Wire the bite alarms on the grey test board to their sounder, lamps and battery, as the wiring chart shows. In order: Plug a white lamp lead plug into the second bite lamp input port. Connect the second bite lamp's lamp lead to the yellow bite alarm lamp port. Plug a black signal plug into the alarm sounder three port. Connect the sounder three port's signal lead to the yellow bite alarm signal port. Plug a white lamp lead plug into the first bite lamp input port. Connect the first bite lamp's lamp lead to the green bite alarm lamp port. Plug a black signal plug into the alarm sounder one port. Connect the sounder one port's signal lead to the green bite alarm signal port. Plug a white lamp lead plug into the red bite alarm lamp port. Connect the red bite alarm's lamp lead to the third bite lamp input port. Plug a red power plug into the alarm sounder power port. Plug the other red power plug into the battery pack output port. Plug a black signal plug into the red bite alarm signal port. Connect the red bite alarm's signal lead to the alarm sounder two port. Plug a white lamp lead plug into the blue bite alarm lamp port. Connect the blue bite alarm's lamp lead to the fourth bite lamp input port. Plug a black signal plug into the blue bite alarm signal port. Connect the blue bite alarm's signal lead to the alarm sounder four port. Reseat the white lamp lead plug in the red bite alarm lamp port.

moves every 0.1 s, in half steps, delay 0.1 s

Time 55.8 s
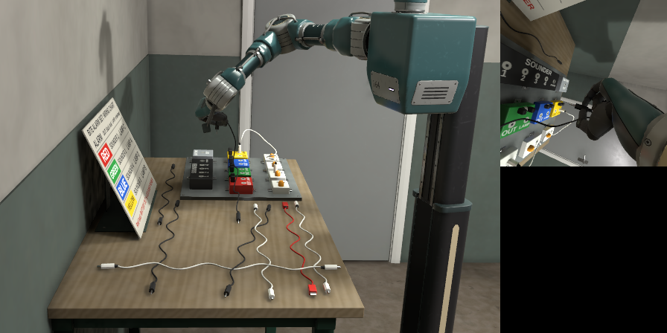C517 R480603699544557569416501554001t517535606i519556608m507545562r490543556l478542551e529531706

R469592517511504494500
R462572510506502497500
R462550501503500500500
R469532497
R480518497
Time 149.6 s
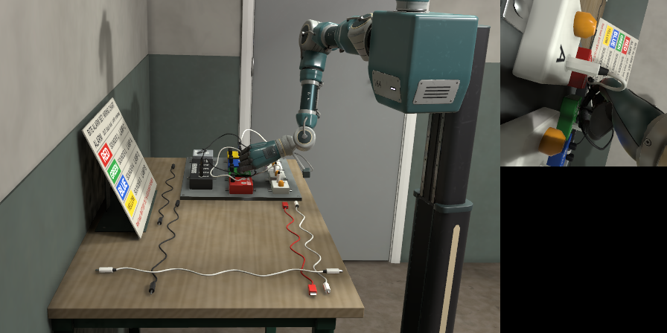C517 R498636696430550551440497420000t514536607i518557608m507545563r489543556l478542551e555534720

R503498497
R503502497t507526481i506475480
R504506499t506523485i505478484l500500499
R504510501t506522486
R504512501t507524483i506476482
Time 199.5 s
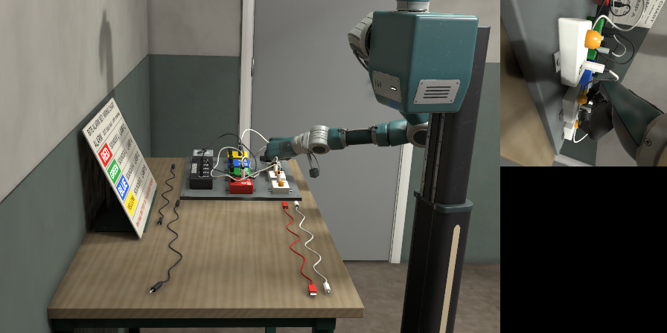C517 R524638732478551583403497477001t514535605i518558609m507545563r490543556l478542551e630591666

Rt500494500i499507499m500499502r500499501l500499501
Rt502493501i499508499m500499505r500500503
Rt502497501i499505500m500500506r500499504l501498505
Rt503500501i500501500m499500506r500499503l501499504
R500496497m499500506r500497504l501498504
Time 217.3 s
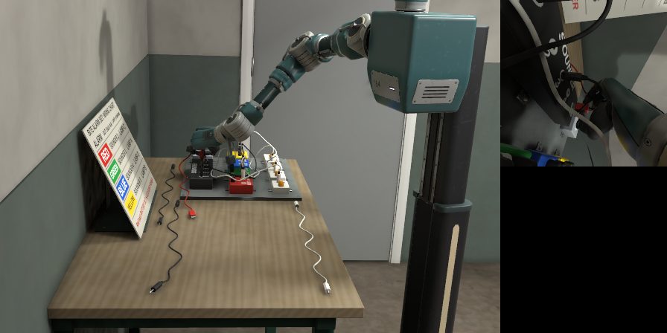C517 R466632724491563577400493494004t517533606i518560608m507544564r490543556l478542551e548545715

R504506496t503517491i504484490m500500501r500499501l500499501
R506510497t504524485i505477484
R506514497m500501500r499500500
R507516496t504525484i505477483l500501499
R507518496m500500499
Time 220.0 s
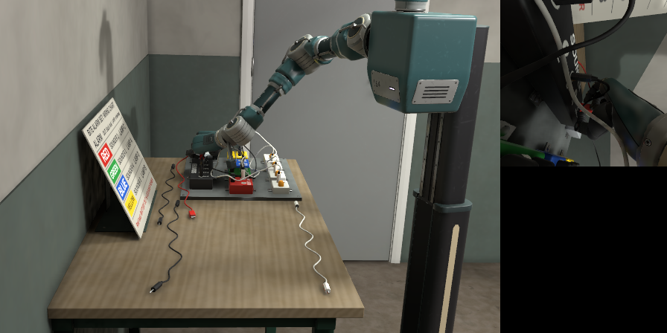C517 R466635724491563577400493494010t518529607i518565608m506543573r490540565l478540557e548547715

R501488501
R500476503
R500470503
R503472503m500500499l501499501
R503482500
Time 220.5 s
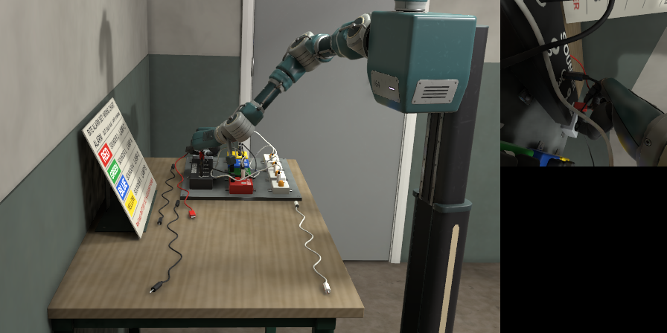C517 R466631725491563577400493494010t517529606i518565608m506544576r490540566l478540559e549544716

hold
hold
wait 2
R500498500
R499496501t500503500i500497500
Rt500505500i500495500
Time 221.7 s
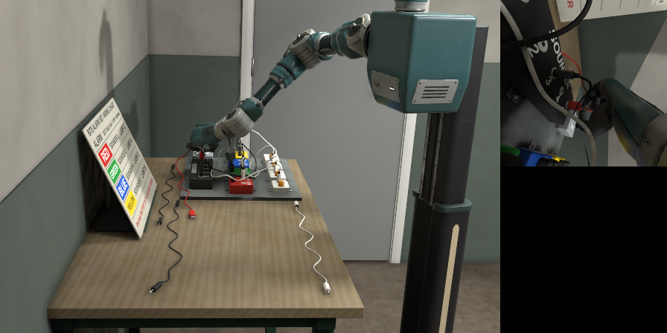C517 R466629725491563577400493494001t517534607i519558609m506544574r490540566l479539560e549543716

Rt500502498i500496497m500500499r500500499
Rt501506496i502492495m500500497r500500497l500500497
Ri502492496l501500497
Rt501504498i501495498m500500497r500500497
Rt500505498i500494498m500500497r500500497l501501498
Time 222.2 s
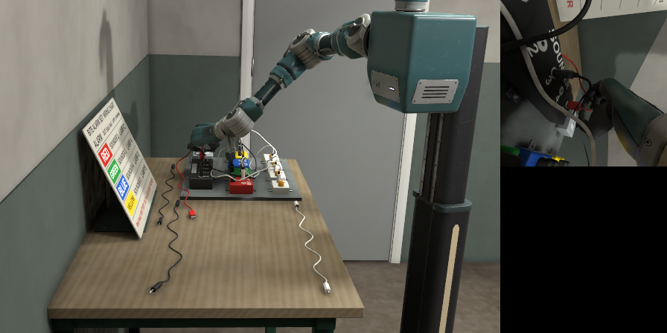C517 R466629725491563577400493494000t518534606i520555608m506544572r490540564l479539557e549543716

Ri500495498m500500497l501500498
Rm500500497r500500497l500500498
Rt501507497i501494497m500500497r500500497l500500498
R501500499m500500497l500500498
R503504497t501512494i502489494r500501498l500501499
R504508499t502518489i503483489m500501498l500501499
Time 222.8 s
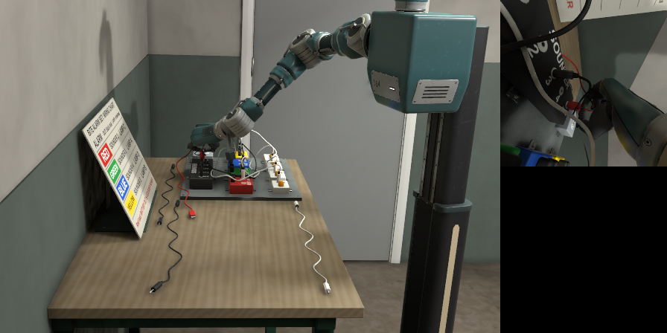C517 R466629725491563577400493494000t518534607i519555608m506544566r490540559l479540553e549543716

R506512497t503523485i505480485l500501499
R507514496t504525483i506478483m500501498r500501498l500501499
R506518497t504526482i506477482l500501499
R506520497l500501499
R506524497r499501499
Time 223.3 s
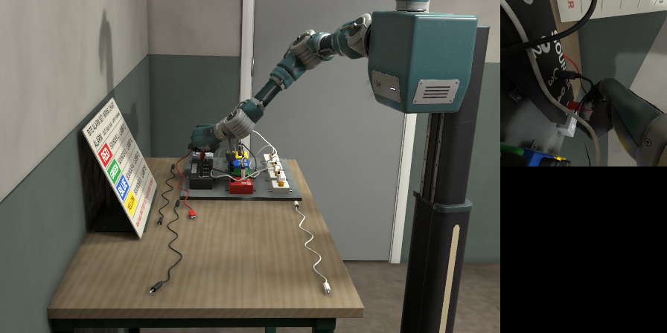C517 R466629725491562578400492495000t517534607i519555608m506545564r490542557l478541552e549543716

R504526499i506476482
hold
hold
R506520497
R504514499
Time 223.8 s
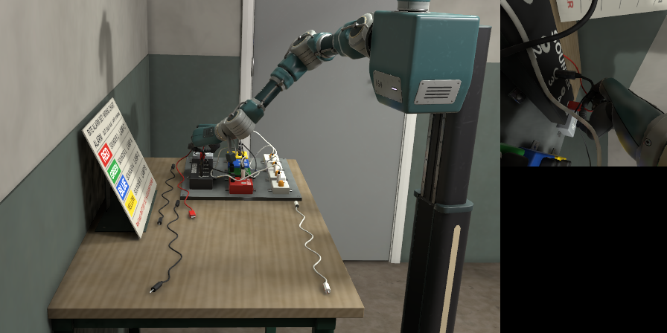C517 R466629725490563577401491495000t517535607i519555608m506545563r490542556l478542551e549544716

R504508499
R504502499r500501500
Rt503519488i504484488m500500502r500500502l501499501
R504502499t501505495i501499496m500499506r500499504l500499503
Rt500494500i499511499m500500507r500499506l501498504
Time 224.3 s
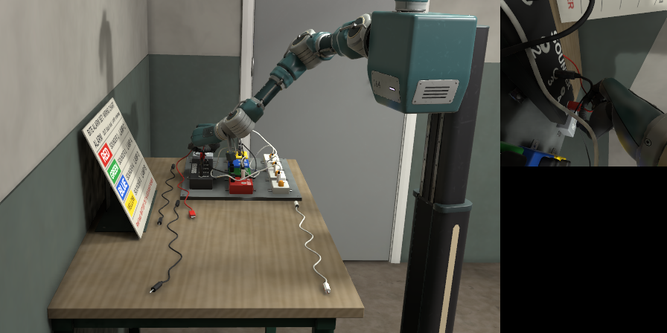C517 R466629725491563577400492494000t517534607i519555608m506545564r490542557l478541552e549543716

Rt500491499i498513500m500500504r500499504l500499503
Rt500490501i498513502m500500502l501498504
Rt500496500i499509501m500500502r500500502
Rm500499504l501499503
R503494497t500501500r500500502
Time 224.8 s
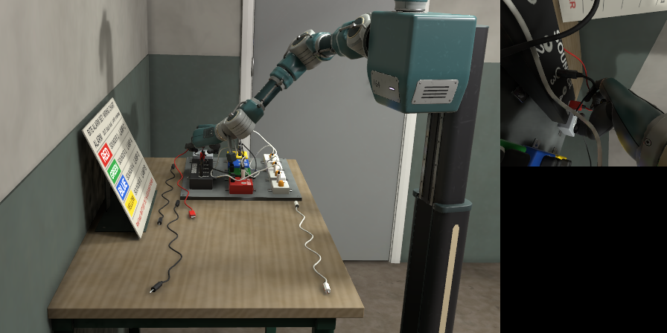C517 R466630725491563577400493494016t517526606i517571607m506544572r490541563l479539558e549543716

R501480493r500500502
R503464486499500499500i500499501m500500501l500501501
R499446473494498491500i500498501r500499501
R489436460487496484500i500497500r500499501
R471444439475496489500i500497500
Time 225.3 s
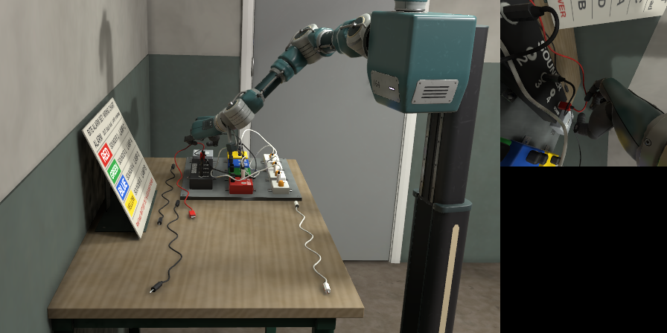C517 R466621721493566575400497493015t517527606i517570608m506543574r490541566l479539560e550539717

R455460421463496494500t500501500i500497500
R448474411459494496500t500503499i501495498m500500499r500500499l500500499
R448480411459494496500t500501500i500499500m500500501r501500500l500499500
R454484408456496496500t500503499i501495498m500500499r500500499l500500499
R459486405456494496500t500499501i500501501m500500501r500500501l501500500
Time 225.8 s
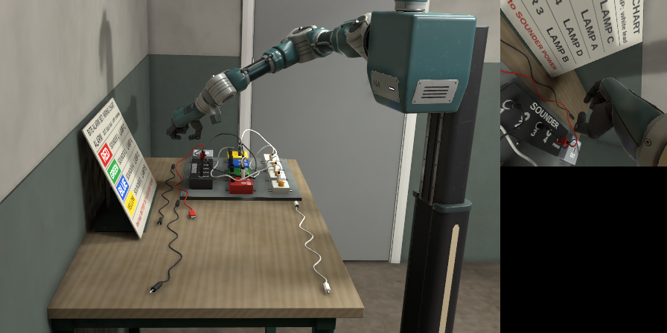C517 R451613695495590544401500489010t517529606i518565607m506543574r490540566l478539559e545540715

R472490404455494494500e473512484
R488494400453494493500
R509502401453494493500t500499500
R529510404453494493500
R543518407453496493500
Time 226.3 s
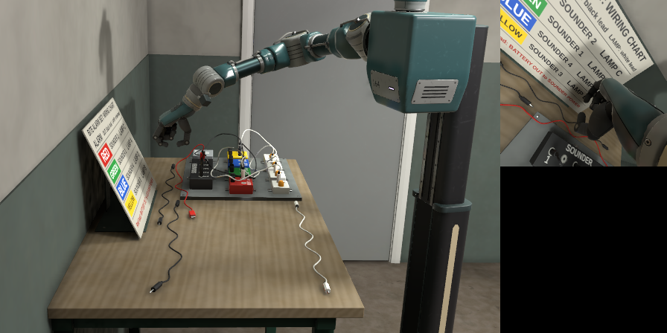C517 R448614669500600506401501484012t517528607i518566608m506543575r490540566l479539559e541543712

R550524411456496493500
R553532414458494491500
R553538417460494491500
R551552424465496493500
R544564434469496494500
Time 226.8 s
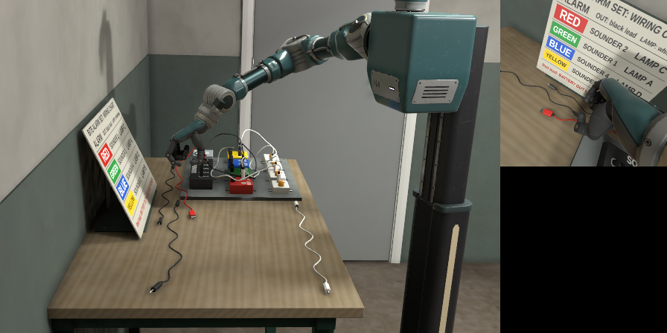C517 R463624642508593464402500479012t517528607i518566608m506543575r490540566l479539559e543548712

R531570455479498496500
R517568475489500497500
R509556489e489526483
R504540493497500500500
R504518496
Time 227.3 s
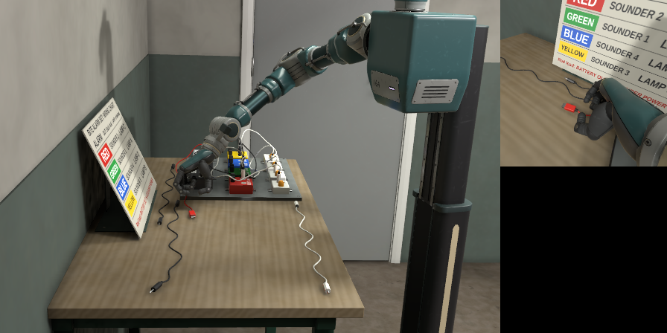C517 R466639635510588454403500478012t517528607i518566608m506543575r490540566l479539559e541556708

hold
R504498499
hold
hold
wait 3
R504496496
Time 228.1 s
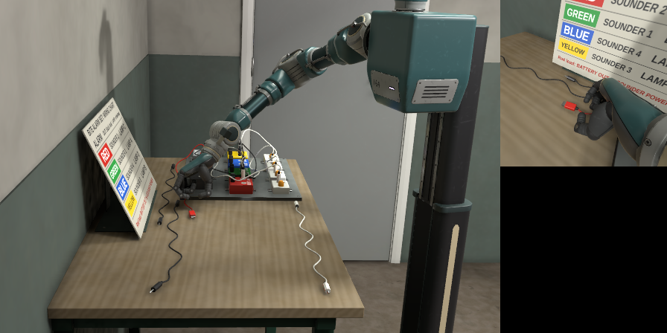C517 R467641635510588454403500478012t517528607i518566608m506543575r490540566l479539559e540557707

hold
hold
hold
R501506484
R500514472
R502524465
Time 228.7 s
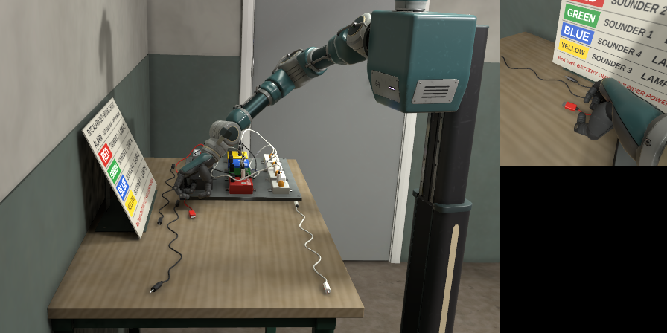C517 R467641634510588454403500478012t517528607i518566608m506543575r490540566l479539559e540558707

R502530467
R503530477
R504524487
R504520496
R503514497
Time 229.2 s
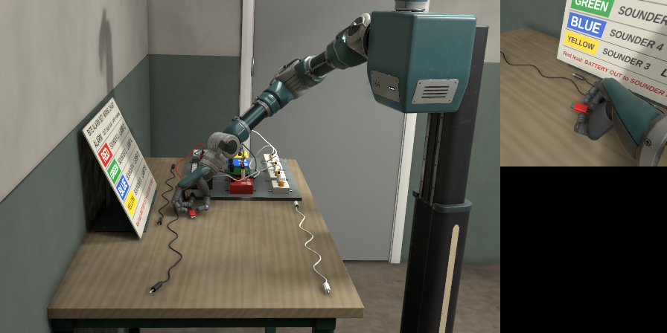C517 R466649628511588454403500478012t517528607i518566608m506543575r490540566l479539559e539565702

R501506499
R504504499
Rt499500500
Rt499503500i500497500
Rt499505500i500495500
hold
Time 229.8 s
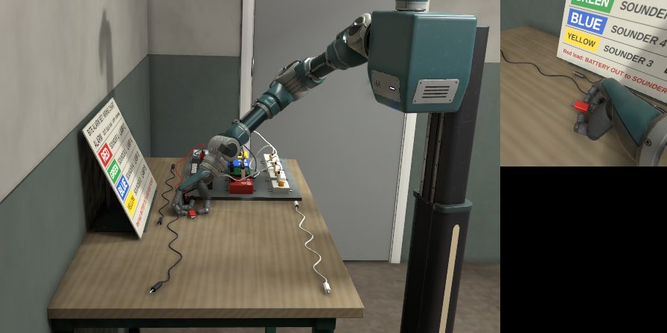C517 R466650628510588454403500478011t518528606i518566608m506543575r490540566l479539559e538566701

Ri500495500
Ri500495500
Ri500498500
Rt499500499i500499499m500500499r500500499
Rt500502498i501497498m500500497r500500497l500500498
Rt500504498i501495497
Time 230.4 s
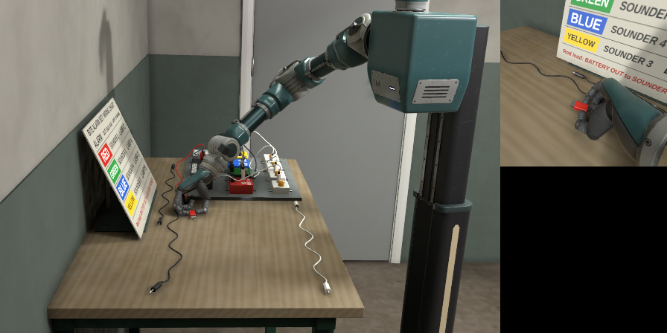C517 R466650628510588454403500478005t518532606i518560608m506543574r490540566l479539559e538566701

Ri501495498m500500497r500500497l501500497
Rt500504499i501494498m500500497r500500497
Rt500504499m500500497r500500497l501500498
Rm500500497r500500497l500500498
R506500497m500500497r500500497l500500498
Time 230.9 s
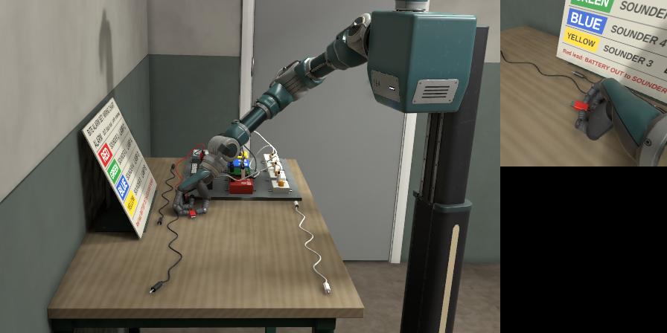C517 R466651628510588454403500478004t518533605i519560607m506543569r490540562l480539556e538566701

R506486497503500500500
R506470500503502500500m500500497r500501497l500501498
R503448503503502500500t499502499i500496498m500500497
R504430507504500501500t500501500i500497499m500501498r499501499
R501412513508500503500t500501499m500501500r499502500l500501500
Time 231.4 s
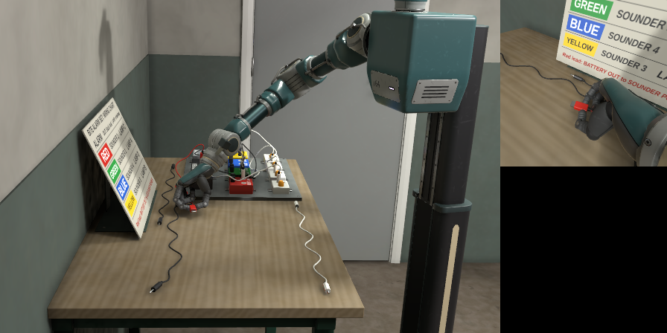C517 R466645629510589455402500479004t518533606i518560608m506544565r491540558l479540552e540564703

R501402521510500501500t500502499i501496498
R500400534510498501500i501495498
R500404545511494503500t500503498m500500499r500501499l500500499
R498410552511492503500t500504498i501494497l500501499
R497414559511492503500
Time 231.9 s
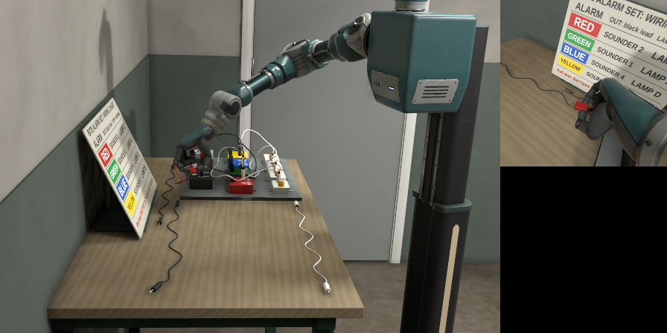C517 R465620637508593464403500477004t518533606i518560608m506544565r490542557l478541552e543548712

R497416565511492503500m500501499r500501499
R497420568511492503500t500502499i501496498
R494424571511490503500
R494426574513490504500t500501499i500497498m500499501r500499501l501499501
R494428574513492504500m500499502r500499502
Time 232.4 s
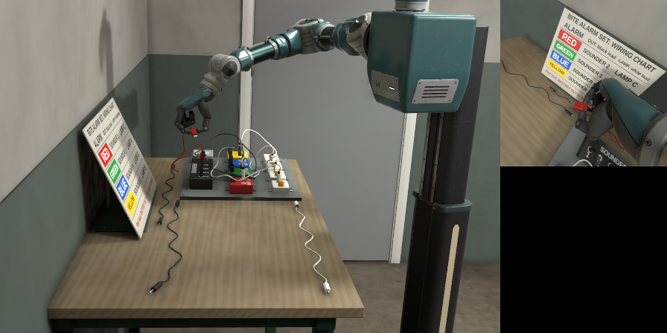C517 R464597656508596475405500470005t518533606i518560608m506545563r490543556l478542551e551532718

R494430576513492504500m500499503r500499502l501499502
R494432579514490506500
R494434579514490506500
R494436582514490506500
R494438585516492507500
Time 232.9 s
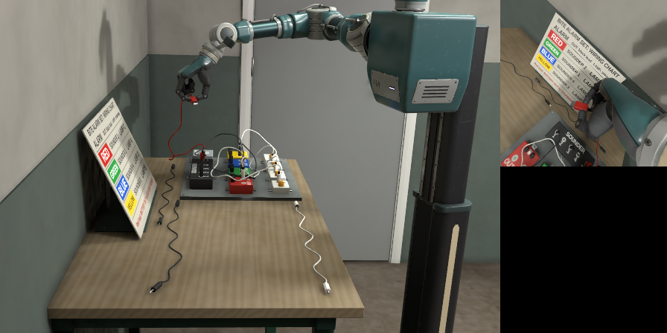C517 R462578678505599487408500461004t518533606i518560608m506544566r490542559l479541553e558522721

R494442585517492509500
R495448586518492507500e508502503
R495454589521492510500e507500501
R495466592524496513500m500500501r500500501e511496503
R500492593531502514500e520486503
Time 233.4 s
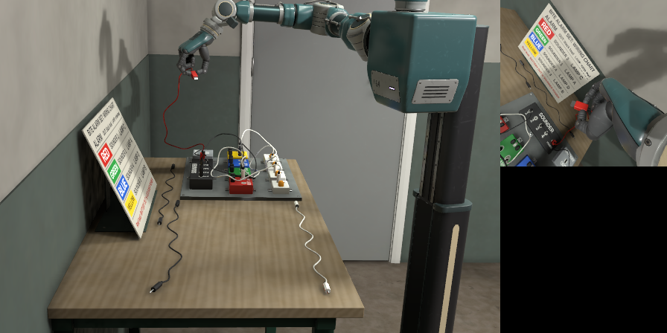C517 R460564703498600504411499454004t518533606i518560608m506544566r490542559l479541553e562519722

R502520591537508517500e527472502
R505552579540516517500e528468500
R510568567540524517500i501496498m500500499r500500499e521470499
R513576552535524516500t500502499i501495498m500500498r500500498l500500499
R513576541532522513500t500503499l500501498
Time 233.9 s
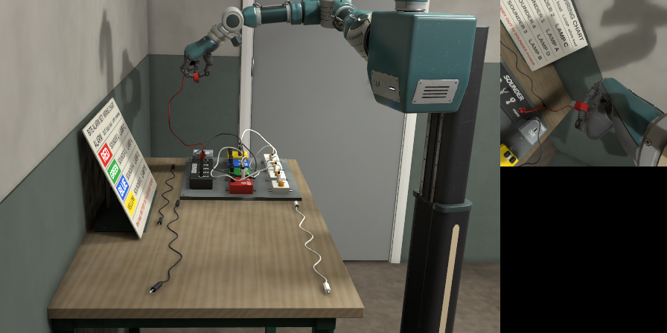C517 R460571728487592537407501464004t518533606i518560608m506544567r490542559l479541554e569512722

R511578534530520510500t500504498i501494497m500501498r500501498
R510584533531520509500m500501498
R511592534530522507500r500501498l500500499
R510596533530522507500m500500499
R510600530528518506500
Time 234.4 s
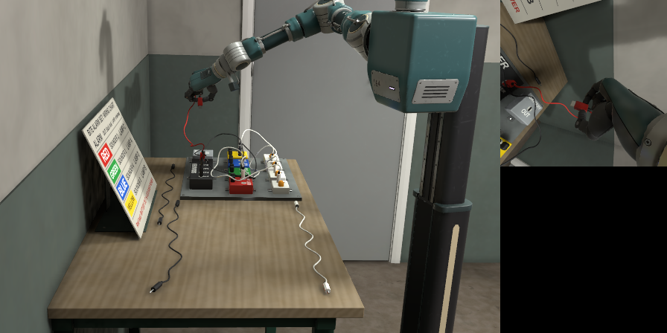C517 R463596742491574567401501486004t518533606i518560608m506545563r490543556l478542551e562520722

R510602527524512504500
R510598524518508501500
R507586518511504500500
R504570510507502501500
R504550504
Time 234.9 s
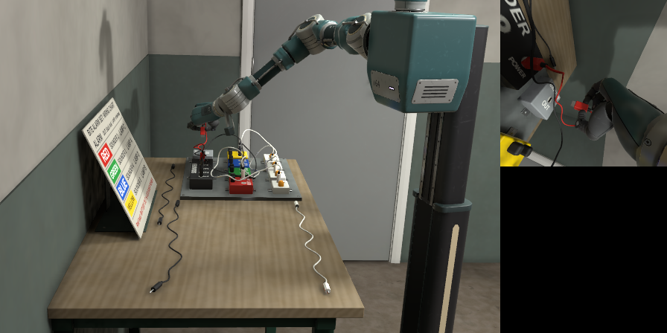C517 R465621750496561579400500494004t518533606i518560608m506545563r490543556l478542551e552535718

R504532501t500503498
Rt500501499i501496498
R503502497i501497499m500500501r499499501l501500501
Rm500499502r500499502l501499502
Rm500499503r500499503
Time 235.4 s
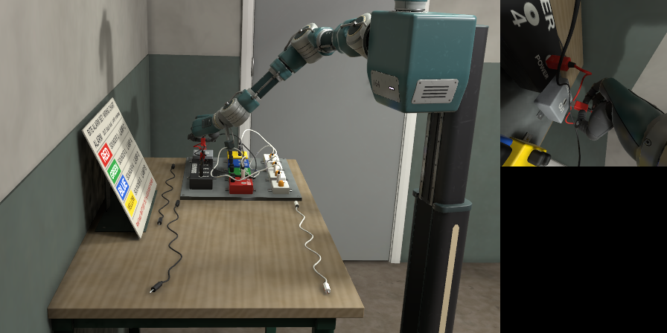C517 R465627751496561579400500495004t519533606i518560608m506545563r490543556l478542551e551538718

Rl500499502
hold
hold
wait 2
R501498501
hold
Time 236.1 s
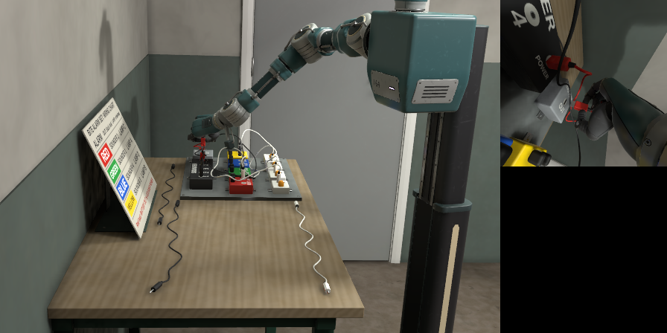C517 R465627751496561579400500495004t519533606i519560608m506544566r490542559l478540554e550538717

hold
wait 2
R503502500500498503500
R503508503499496504500
R503512503
R503512500
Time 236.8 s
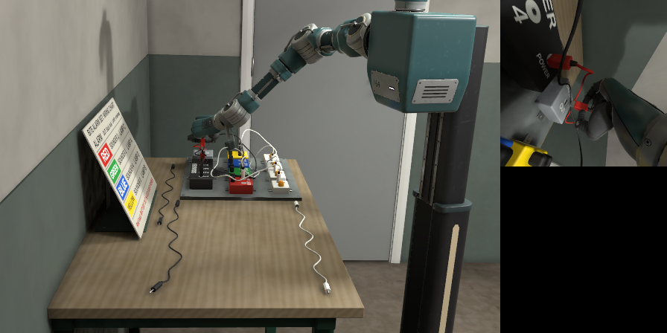C517 R465628752493561579400498493004t519533606i519560608m506544566r490542559l478540554e550539717

R501508499
R501506499
R503504497
R503504497
R503502494
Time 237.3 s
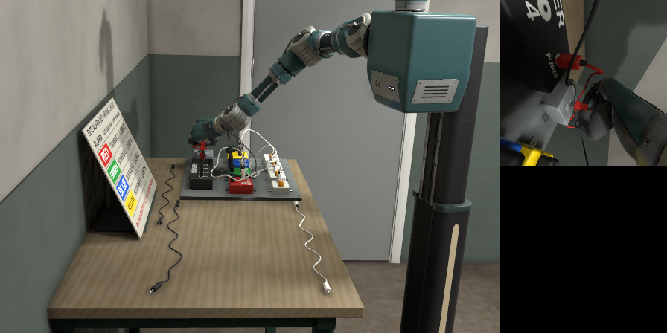C517 R464631752493561579400498493004t519533606i519560608m506544566r490542559l478540554e550541717

R503502492
R503504489t500501500i500496498
R503504489i500495497l500501499
R504502490t501502499m500501498r500501498
R503502494t500505498i501493497l500501498
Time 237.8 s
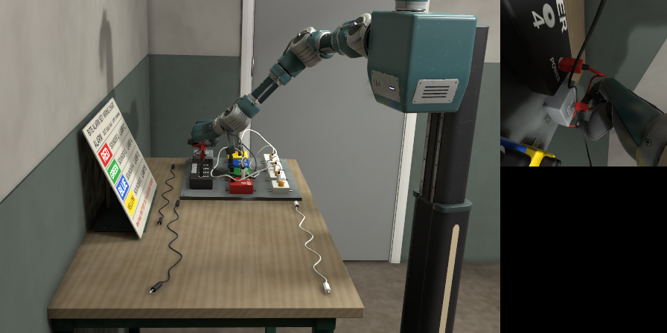C517 R465631750493561579400498493004t518533606i518560608m506544566r490542559l478541553e550541717

Rm500501498r500501498
Rt500506497m500500498
hold
Rr499500499
Ri502492496
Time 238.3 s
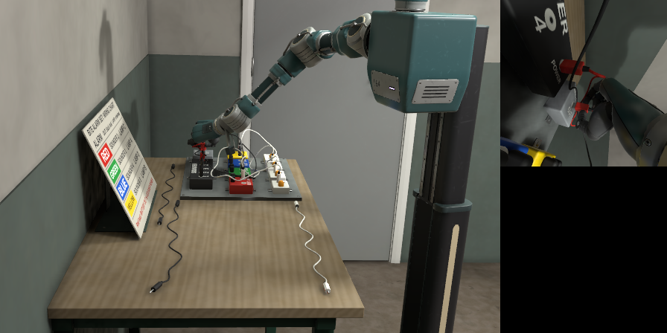C517 R464631750493561579400498493004t517533606i518560608m506545563r490543557l478541552e549541717

R503504497t502513493i503486492m500500502r500500501
R506508497t503521488i505479486l501500501
R506512497t503524485i504476483m500500501r500500501l501500500
R507516496i504476483m500500499r500500499
R507518496
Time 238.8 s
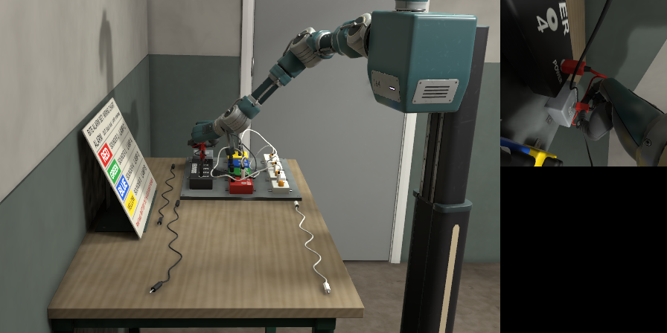C517 R465632750493561579400498493004t516534606i518560608m506545564r490543557l478541552e549542716

R507520496
R509522494
R510522493
R510520493
Ri506474481
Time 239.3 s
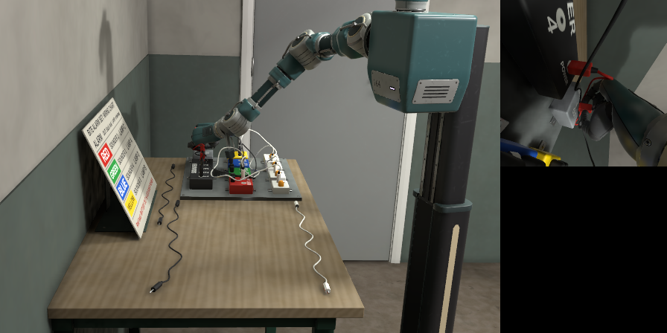C517 R465634750493561579400497493003t513535605i518561609m506545563r490543556l479541551e549544716

hold
hold
hold
hold
hold
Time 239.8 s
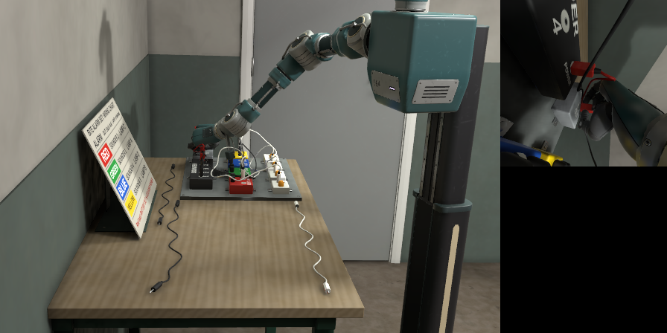C517 R465635750493561579400497493002t513535605i518561609m506545563r490543556l479541551e549544716

hold
R506508497
R503504497
R501500499
R500498500500498500500
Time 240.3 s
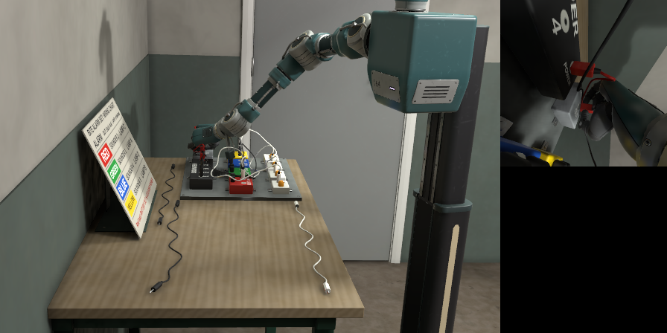C517 R465635750493561579400498493003t513535605i518561610m506545563r490543556l479541551e549544716

R500500500500494500500t507523485i506473480
R503504500500494500500
R503508500500504500500
R503512500500512500500
R501514499500504500500
